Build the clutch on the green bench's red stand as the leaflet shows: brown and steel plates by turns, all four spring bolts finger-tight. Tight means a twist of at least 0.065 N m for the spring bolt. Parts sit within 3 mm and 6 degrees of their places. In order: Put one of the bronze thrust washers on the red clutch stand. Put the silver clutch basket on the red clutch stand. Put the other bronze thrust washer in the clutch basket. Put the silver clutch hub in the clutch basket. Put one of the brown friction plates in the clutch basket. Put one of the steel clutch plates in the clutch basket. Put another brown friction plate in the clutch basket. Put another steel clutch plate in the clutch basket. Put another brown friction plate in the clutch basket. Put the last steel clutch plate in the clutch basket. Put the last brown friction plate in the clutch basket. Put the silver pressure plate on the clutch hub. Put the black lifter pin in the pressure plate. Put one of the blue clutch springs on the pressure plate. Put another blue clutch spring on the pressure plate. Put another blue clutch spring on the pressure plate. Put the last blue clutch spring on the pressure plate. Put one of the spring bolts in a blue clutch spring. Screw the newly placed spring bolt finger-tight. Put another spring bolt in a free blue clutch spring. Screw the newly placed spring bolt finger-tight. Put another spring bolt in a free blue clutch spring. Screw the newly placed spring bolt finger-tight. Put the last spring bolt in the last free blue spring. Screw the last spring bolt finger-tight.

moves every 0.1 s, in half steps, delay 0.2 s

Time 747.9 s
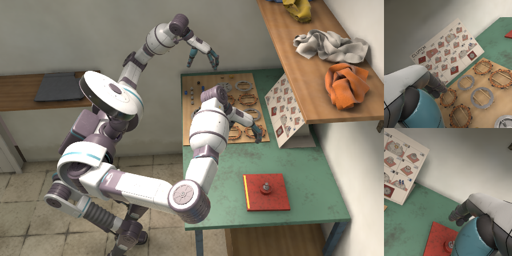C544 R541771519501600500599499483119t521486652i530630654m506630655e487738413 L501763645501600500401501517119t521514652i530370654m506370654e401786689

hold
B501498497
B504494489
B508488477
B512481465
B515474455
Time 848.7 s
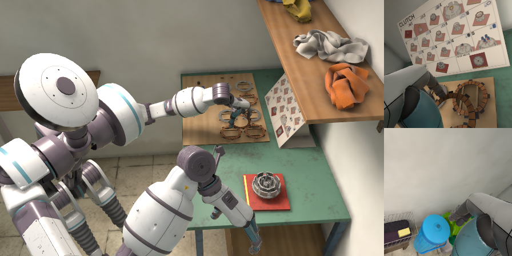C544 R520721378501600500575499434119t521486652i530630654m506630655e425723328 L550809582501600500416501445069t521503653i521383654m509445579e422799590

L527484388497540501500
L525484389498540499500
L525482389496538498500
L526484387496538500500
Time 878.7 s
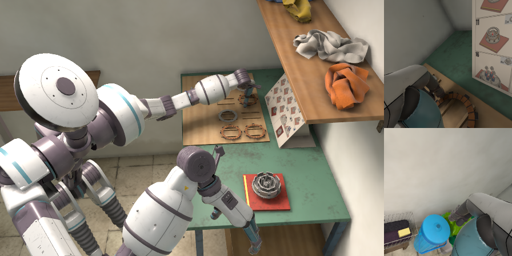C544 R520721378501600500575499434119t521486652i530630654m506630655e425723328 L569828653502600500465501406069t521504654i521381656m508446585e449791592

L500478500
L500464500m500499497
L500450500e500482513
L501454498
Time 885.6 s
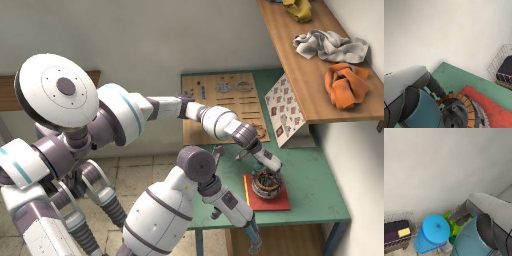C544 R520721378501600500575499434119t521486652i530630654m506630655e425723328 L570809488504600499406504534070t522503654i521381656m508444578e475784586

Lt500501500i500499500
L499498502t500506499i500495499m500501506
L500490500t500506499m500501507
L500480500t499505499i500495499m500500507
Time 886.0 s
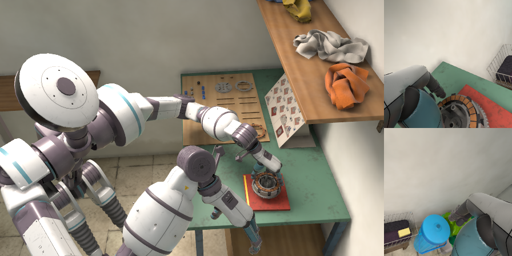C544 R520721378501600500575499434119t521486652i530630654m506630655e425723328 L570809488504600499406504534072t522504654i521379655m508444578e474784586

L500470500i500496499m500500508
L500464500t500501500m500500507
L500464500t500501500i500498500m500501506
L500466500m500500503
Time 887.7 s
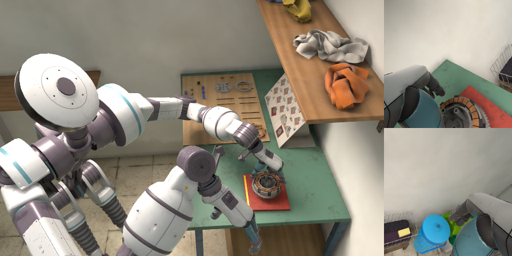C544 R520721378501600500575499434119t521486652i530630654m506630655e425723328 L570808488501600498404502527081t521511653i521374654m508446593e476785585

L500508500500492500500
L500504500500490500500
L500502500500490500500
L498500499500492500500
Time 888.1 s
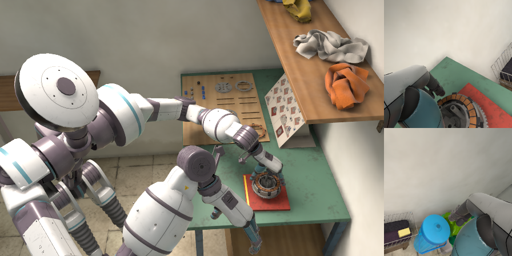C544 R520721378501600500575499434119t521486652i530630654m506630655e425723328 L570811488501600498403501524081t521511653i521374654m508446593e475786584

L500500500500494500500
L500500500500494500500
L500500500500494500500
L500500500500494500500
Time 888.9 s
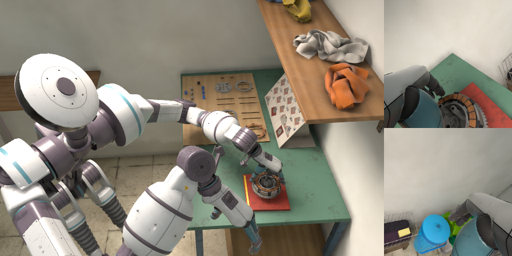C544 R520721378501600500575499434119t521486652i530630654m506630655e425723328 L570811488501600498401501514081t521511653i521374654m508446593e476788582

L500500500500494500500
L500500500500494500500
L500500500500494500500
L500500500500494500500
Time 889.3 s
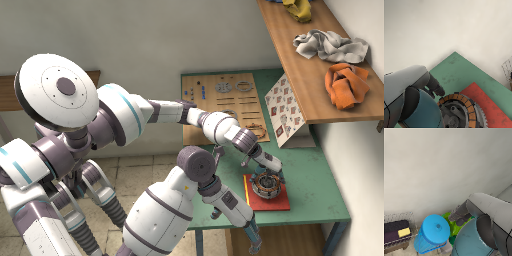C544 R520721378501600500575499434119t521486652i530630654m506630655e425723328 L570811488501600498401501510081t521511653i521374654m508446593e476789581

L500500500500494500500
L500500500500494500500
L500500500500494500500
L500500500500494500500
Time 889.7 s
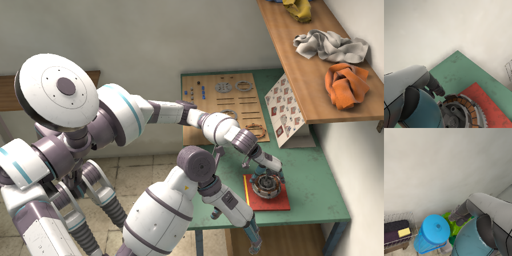C544 R520721378501600500575499434119t521486652i530630654m506630655e425723328 L570811488501600498400501506081t521511653i521374654m508446593e477790580

hold
L500496500
L500490500500506500500
L500480500501518498500
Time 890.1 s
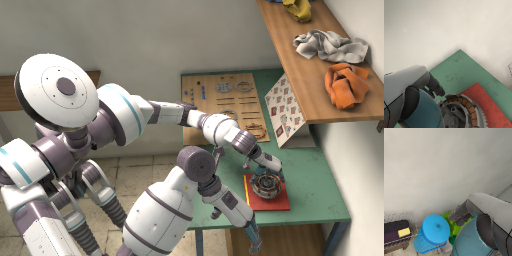C544 R520721378501600500575499434119t521486652i530630654m506630655e425723328 L570811488501600498400501502081t521511653i521374654m508446593e477790579

L500470500501528498500
L500460500500532500500
L500458500499530502500e508464523
L500470500500518500500e508474515
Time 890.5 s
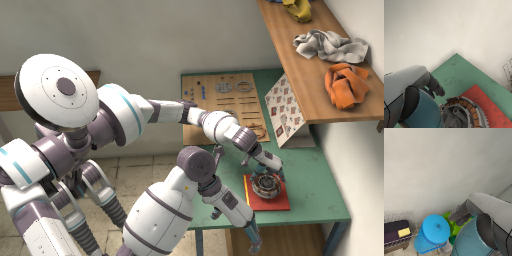C544 R520721378501600500575499434119t521486652i530630654m506630655e425723328 L570808488501600499401502513081t521511653i521374654m508446593e477787582

L500488500500508500500
hold
hold
L498500512
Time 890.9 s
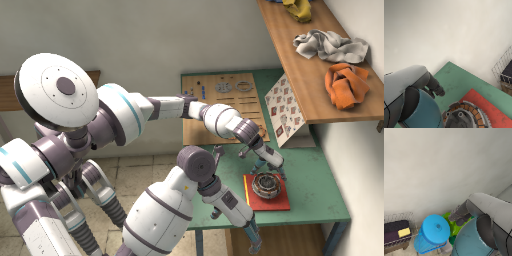C544 R520721378501600500575499434119t521486652i530630654m506630655e425724328 L570802488501600499404501527081t521511653i521374654m508446593e479782585

L493500526500498500500
L487500545500494500500
L483500563500490500500
L479502584499486502500
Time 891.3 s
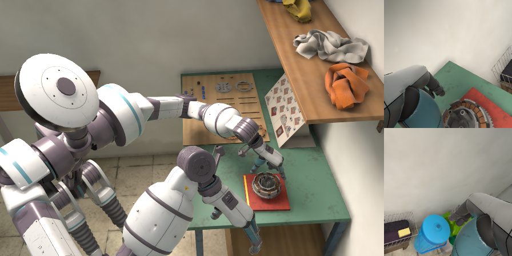C544 R520721378501600500575499434119t521486652i530630654m506630655e425723328 L570802490501600499404501527081t521511653i521374654m508446593e477783586

L475502600499480502500
L473506608502476501500
L472508609502472501500
L472514609502470501500
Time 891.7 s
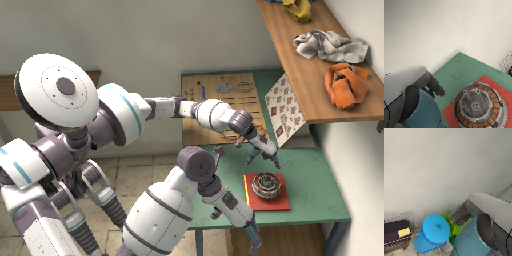C544 R520721378501600500575499434119t521486652i530630654m506630655e425723328 L566802506501600497402501517081t521511653i521374654m508446593e463787590

L472518609502468501500
L473522608504468502500
L473522608504466502500
L473522608502466501500e433510503
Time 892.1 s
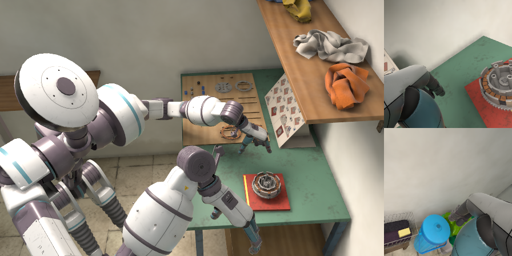C544 R520721378501600500575499434119t521486652i530630654m506630655e425723328 L560804528501600497400501497081t521511653i521374654m508446593e446793592

L472522609502464501500
L473522608502464501500
L473522608504466502500
L473522608504466502500
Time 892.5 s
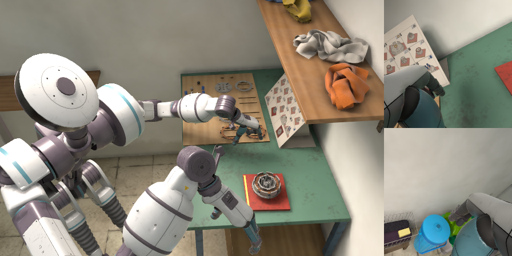C544 R520721378501600500575499434119t521486652i530630654m506630655e425723328 L555808551501600498404500474081t521511653i521374654m508446593e431796593

L473522608502466501500
L473522608503468499500
L473524608502470501500e461502497
L473522608502470501500e466498500
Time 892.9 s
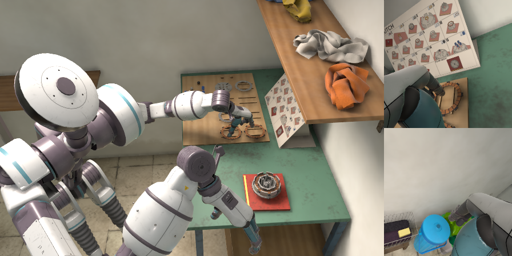C544 R520721378501600500575499434119t521486652i530630654m506630655e425723328 L549813573500600498413500451081t521511653i521374654m508446593e421798591

L475522604502472501500
L476520598502476501500
L476520589503482499500
L480516577503488499500
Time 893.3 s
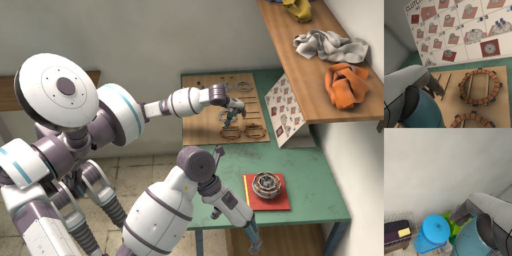C544 R520721378501600500575499434119t521486652i530630654m506630655e425723328 L544817595500600498425499434081t521511653i521374654m508446593e414799590

L483514568502492501500
L487510554
L489508542
L491506529
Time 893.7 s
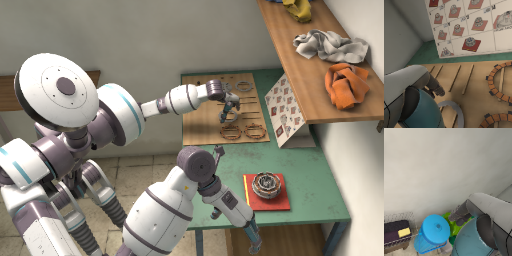C544 R520721378501600500575499434119t521486652i530630654m506630655e425723328 L539821611500600499431499427081t521511653i521374654m508446593e409798590

L494504520
hold
hold
hold
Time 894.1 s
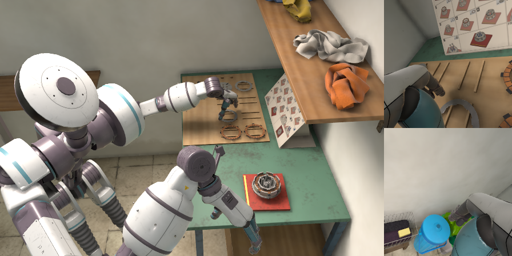C544 R520721378501600500575499434119t521486652i530630654m506630655e425723328 L537822618500600499432499427081t521511653i521374654m508446593e408797591

hold
hold
L500508500501500498500
L498518499502500496500
L498526499
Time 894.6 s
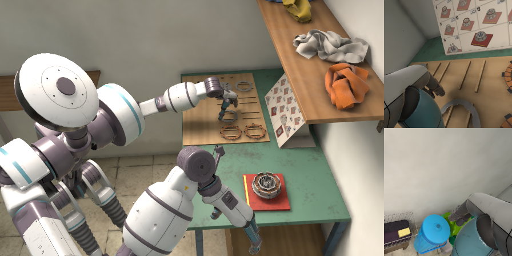C544 R520721378501600500575499434119t521486652i530630654m506630655e425723328 L538822618500600499432500427081t521511653i521374654m508446593e407797590

L498528499
L498524499501500498500
L498520499
L500512500
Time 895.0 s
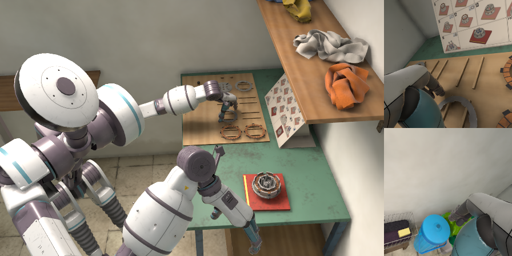C544 R520721378501600500575499434119t521486652i530630654m506630655e425723328 L537827618502600500432501427081t521511653i521374654m508446593e406799588

hold
L500504500
hold
Lt500495501i500504501
Lt500491501i500507501
Lt500488501i500510501
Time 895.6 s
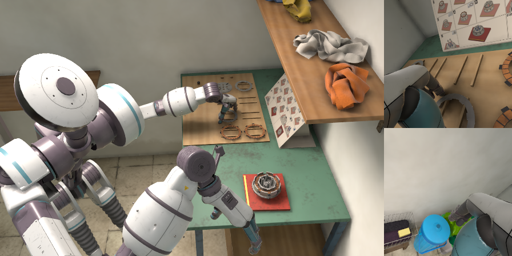C544 R520721378501600500575499434119t521486652i530630654m506630655e425723328 L537829618502600500432501427081t521512652i521374654m508446593e405800587

Lt500494501i500504500
Li500499500m500500499
Lt500492502i500501500m500501496
Li500502500
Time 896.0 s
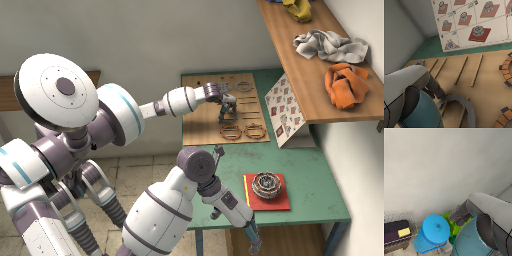C544 R520721378501600500575499434119t521486652i530630654m506630655e425723328 L537829618502600500432502427071t521506653i521384656m508446593e405800587

Li501504501m500500496
Lm500500496
L501504503i501505501m500500496
L501502503m500500496
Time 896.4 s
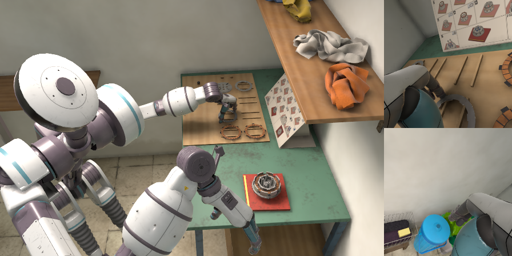C544 R520721378501600500575499434119t521486652i530630654m506630655e425723328 L537829618502600500432501427070t521505654i521382656m508446589e405800587

L501500503i500504500m500500496
L500498500m500500496
L500494500m500500496e496492507
L500486500
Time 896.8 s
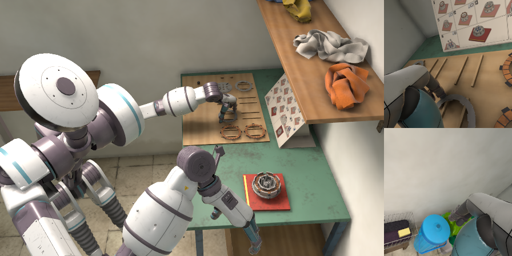C544 R520721378501600500575499434119t521486652i530630654m506630655e425723328 L537829618502600500432502427070t521505654i522383656m508446584e405800587

L500476500i500505501m500499498
L500466500
L500456500
L500460500
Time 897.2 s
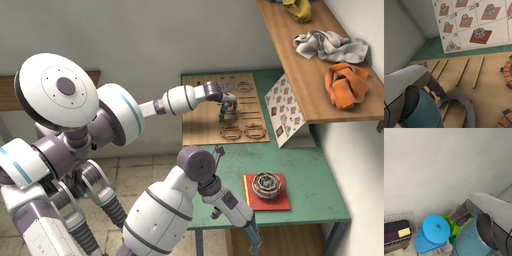C544 R520721378501600500575499434119t521486652i530630654m506630655e425723328 L537826618502600500432502427069t521504654i521383656m508446580e405799589

L500476500
hold
hold
hold
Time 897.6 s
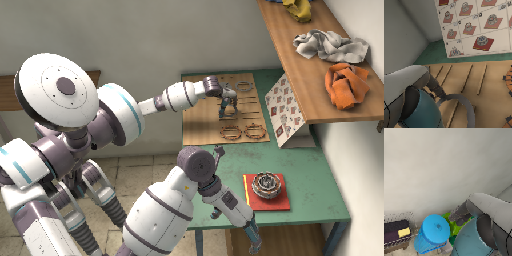C544 R520721378501600500575499434119t521486652i530630654m506630655e425723328 L537819618502600500432502427069t521504654i521383656m508445579e406797591

L504498488
L506496476500502500500
L512492456500506500500
L516488440500512500500
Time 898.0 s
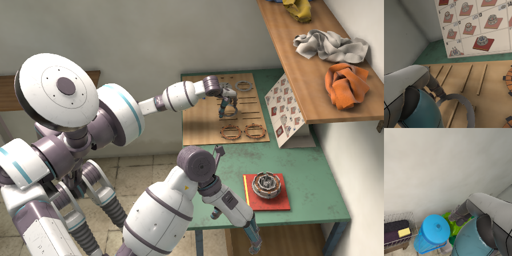C544 R520721378501600500575499434119t521486652i530630654m506630655e425723328 L537819618502600500432502427069t521504654i521383656m508445579e407797591

L521484421500518500500
L523484408500526500500
L526482399499532502500e519490512
L527482397499536502500e521486516
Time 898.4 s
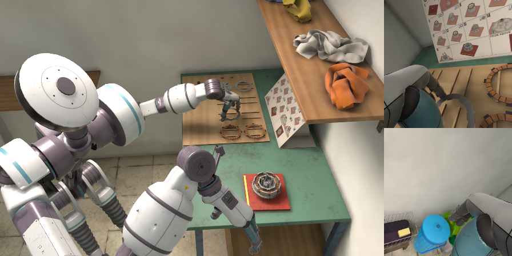C544 R520721378501600500575499434119t521486652i530630654m506630655e425723328 L540817606503600501426502432069t521504654i521383656m508445579e409798590

L526482399500538500500e524486515
L524482402500538500500
L524482407497538501500
L525482409497538501500
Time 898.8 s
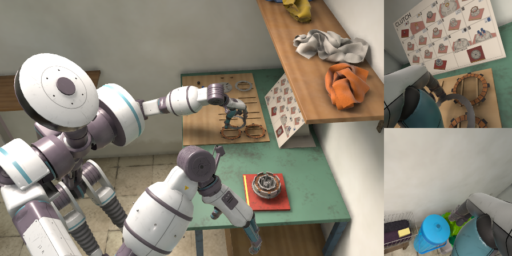C544 R520721378501600500575499434119t521486652i530630654m506630655e425723328 L546813585502600501412502452069t521504654i521383656m508445579e413795593

L524484411500538500500
L523484413500538500500
L523484413498540499500
L522484415497540501500
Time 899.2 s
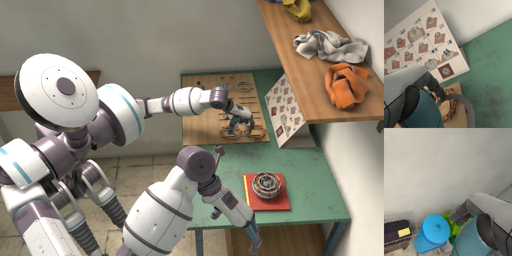C544 R520721378501600500575499434119t521486652i530630654m506630655e425723328 L550810566502600501403502477069t521504654i521383656m508445579e420793596

L522484415497538501500
L522484415497538501500e554474513
L523484413500538500500
L524484411500538500500
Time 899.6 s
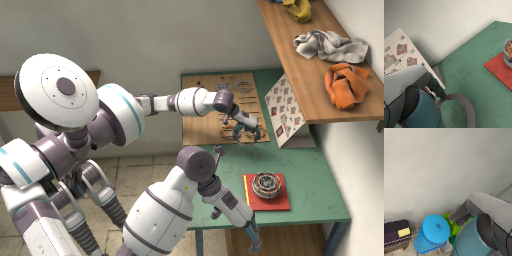C544 R520721378501600500575499434119t521486652i530630654m506630655e425723328 L555806549502600501400502504069t521504654i521383656m508445579e429789598

L523484408497538501500
L524482407497540501500
L526484403498540499500
L527486401500538500500
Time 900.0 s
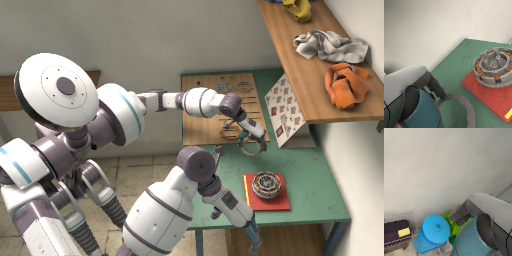C544 R520721378501600500575499434119t521486652i530630654m506630655e425723328 L559803531502600501405501530069t521504654i521383656m508445579e443783600

L527490397500536500500
L527492397497534501500
L526498403497530501500
L523504413498524499500
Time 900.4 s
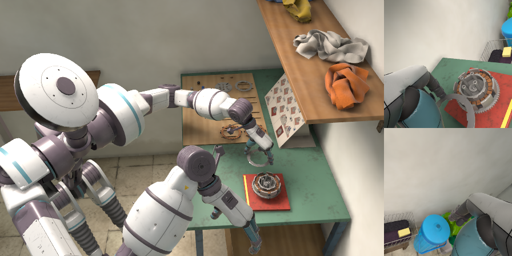C544 R520721378501600500575499434119t521486652i530630654m506630655e425723328 L564801511502600502416501554069t521504654i521383656m508445579e460776599

L520514427498516499500e563466483
L515524442t501495501i500506501m500499499e545476487
L510532464e523492490
L505536482498502499500
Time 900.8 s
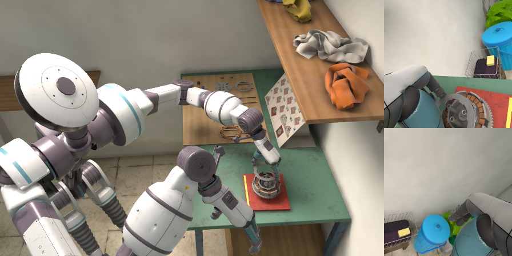C544 R520721378501600500575499434119t521486652i530630654m506630655e425723328 L568802493502600502427500568069t521504654i521383656m508445579e476768596

L504528493
L500520500498500499500
L500510500
hold
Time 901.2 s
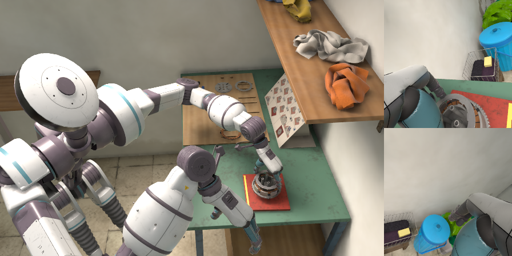C544 R520721378501600500575499434119t521486652i530630654m506630655e425723328 L570808487502600501428500569070t522504654i521383656m508444578e480767594

L500500500
hold
hold
L499500502501500498500
L499500502502502496500
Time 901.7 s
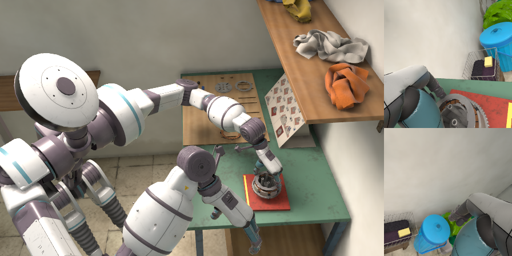C544 R520721378501600500575499434119t521486652i530630654m506630655e425723328 L570809487502600501428501569070t522504654i521383656m508444578e479768594

hold
hold
hold
L500500500
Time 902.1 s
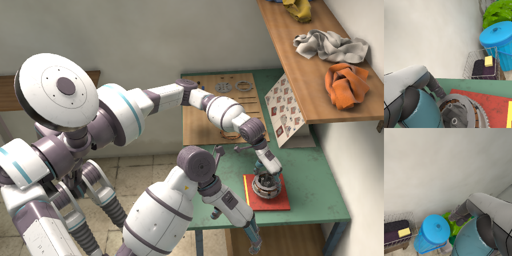C544 R520721378501600500575499434119t521486652i530630654m506630655e425723328 L570809488504600501428502570070t522504654i521383656m508444578e478768594

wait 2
Lt499497500i500503500
L500502500t500499500i500501500
L500504500t500501500i500499500
hold
Lt500501500i500499500
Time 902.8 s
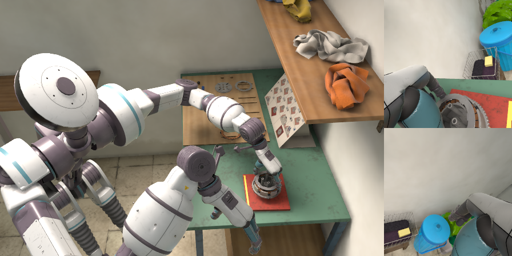C544 R520721378501600500575499434119t521486652i530630654m506630655e425723328 L570810488504600501428502570071t521505654i521383656m508444578e478768594

L500496500t500503500i500496500m500501504
L500490500t500505499i500493498m500501507
L500482500i500493498m500500507
L500472500t500503499m500500508
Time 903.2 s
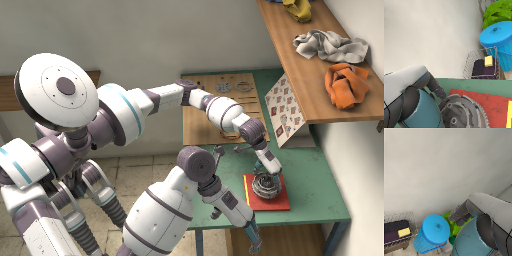C544 R520721378501600500575499434119t521486652i530630654m506630655e425723328 L570810488504600501428502570074t521507654i521380656m508444579e478768594

L500464500m500500507
L500462500i500495499m500501506
L500466500
L500478500
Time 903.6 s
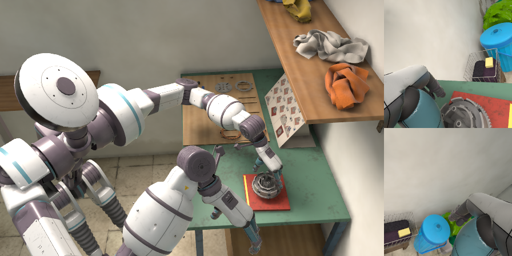C544 R520721378501600500575499434119t521486652i530630654m506630655e425723328 L570805488504600501428502570079t521511653i521377655m508445589e479767595

Lm500500501
hold
hold
hold
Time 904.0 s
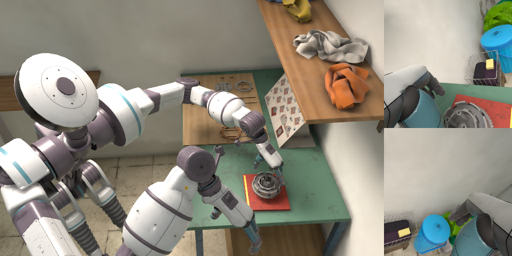C544 R520721378501600500575499434119t521486652i530630654m506630655e425723328 L570800488504600501428502570081t521511652i521373654m508446593e480765595

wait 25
L501500512
L500500525500498500500
L500502547500488500500
L499504563500476500500
L499504572500468500500
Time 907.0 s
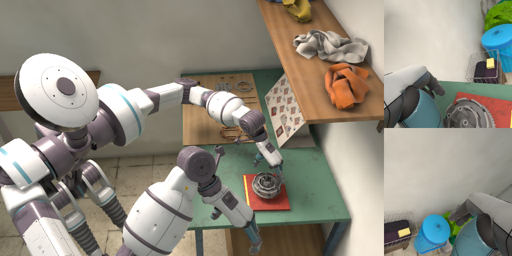C544 R520721378501600500575499434119t521486652i530630654m506630655e425723328 L570800491504600501427502569081t521511652i521373653m508446593e478766595

L501504571500464500500
L500504568500462500500
L501508564502460501500
L500508561502460501500
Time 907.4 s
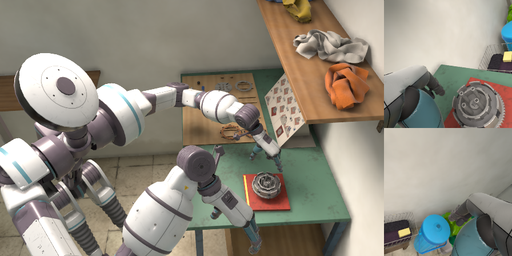C544 R520721378501600500575499434119t521486652i530630654m506630655e425723328 L570801505503600501414502551081t521511652i521373653m508446593e468773597

L502508557500460500500
L502508556500460500500
L501512555502460501500
L500512552503460499500
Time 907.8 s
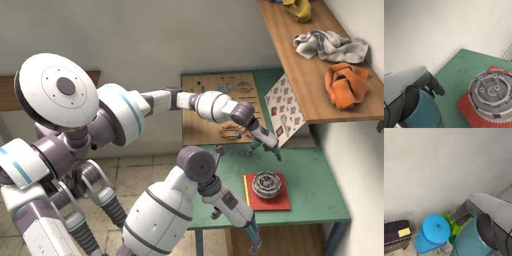C544 R520721378501600500575499434119t521486652i530630654m506630655e425723328 L570802518502600501403502525081t521511652i521373653m508446593e460779597

L501512550501462498500
L502512548500462500500
L501514550502460501500e489514494
L501514550502460501500e491510495
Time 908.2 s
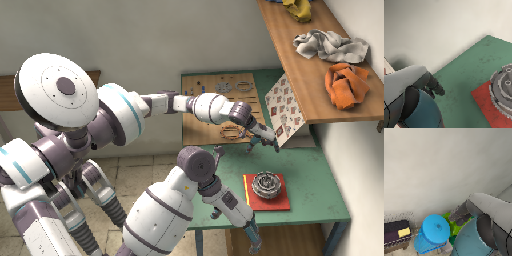C544 R520721378501600500575499434119t521486652i530630654m506630655e425723328 L570805528502600501400502498081t521511652i521373653m508446593e456784596

L500516547502460501500e494512495
L500514547500462500500
L500514547501462498500
L501514550503462499500
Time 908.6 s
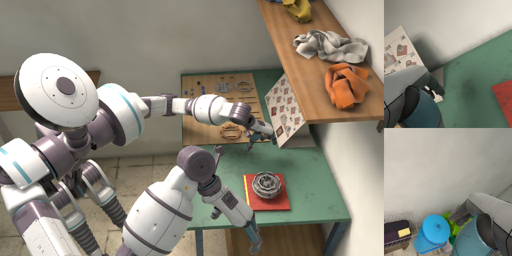C544 R520721378501600500575499434119t521486652i530630654m506630655e425723328 L570808539501600501405501470081t521511652i521373653m508446593e453787594

L501516550502460501500
L503516551502460501500
L503516551500462500500
L502516553500462500500e505508491
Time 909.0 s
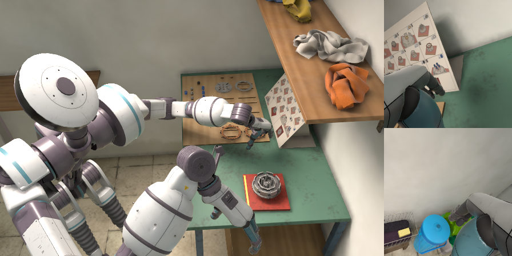C544 R520721378501600500575499434119t521486652i530630654m506630655e425723328 L570811549501600500416501445081t521511652i521373653m508446593e452791592

L501516555502460501500
L501516559502460501500
L500518561502462501500
L500520565500462500500
